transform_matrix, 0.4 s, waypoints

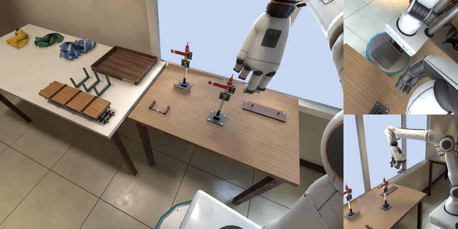R 525 181 377, 42 7 -91, -89 -15 -42, 60, tips 21 26 177, 33 107 178, 9 108 178, -14 57 94, -30 56 85. Base. Camera 5 196 738, 52 31 -80, 52 -85 0
matrix: 0.166 -0.894 0.416 0.525 -0.986 -0.152 0.066 0.181 0.004 -0.421 -0.907 0.377; gripper: 0.060; thumb: 0.021 0.026 0.177; index: 0.033 0.107 0.178; middle: 0.009 0.108 0.178; ring: -0.014 0.057 0.094; little: -0.030 0.056 0.085
base: 0.000 0.000 0.000

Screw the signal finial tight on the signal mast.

done
